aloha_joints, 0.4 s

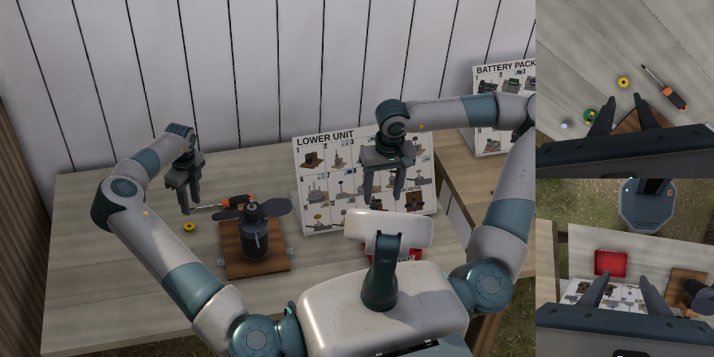R joints 121 45 -99 125 -65 89 -96, 455 -195 1108, 0 0 -100, 10 100 0, 66. L joints 109 33 -122 77 -70 73 82, 717 275 958, 1 0 -100, 70 -71 1, 41. Torso joints 684. Camera -557 356 2287, 69 -17 -70, -27 -96 -3
[1.897, 0.571, -2.125, 1.349, -1.217, 1.272, 1.432, 0.32, 2.110, 0.784, -1.723, 2.188, -1.134, 1.546, -1.675, 0.52, 0.684]

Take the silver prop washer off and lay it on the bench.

[2.036, 0.573, -2.042, 1.410, -1.154, 1.439, 1.250, 0.30, 2.109, 0.783, -1.723, 2.187, -1.135, 1.545, -1.675, 0.52, 0.684]
